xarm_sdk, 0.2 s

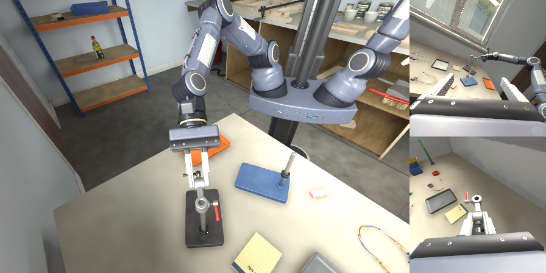R 751 -263 181, 74 35 -57, 42 -91 0, 22. L 345 232 297, 65 -76 -7, -69 -62 38, 110. Camera 981 -163 550, -69 -25 -68, -31 95 -3
right.set_servo_cartesian([750.6, -263.0, 181.3, 180.0, -55.1, 24.9])
right.set_gripper_position(169)
left.set_servo_cartesian([345.4, 231.6, 296.9, 100.7, -67.5, 30.6])
left.set_gripper_position(850)

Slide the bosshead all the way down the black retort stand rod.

right.set_servo_cartesian([750.4, -262.2, 177.5, 180.0, -55.2, 24.9])
right.set_gripper_position(0)
left.set_servo_cartesian([345.5, 231.6, 296.9, 100.6, -67.5, 30.7])
